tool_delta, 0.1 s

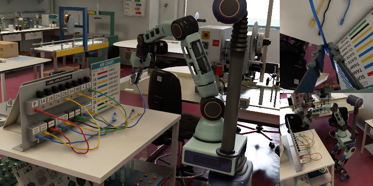R -12 448 1959, -17 87 45, -94 0 -35, 13. Base. Camera 678, 1 26 97, 100 -3 0

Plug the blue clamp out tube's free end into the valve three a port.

R524550479494501489487
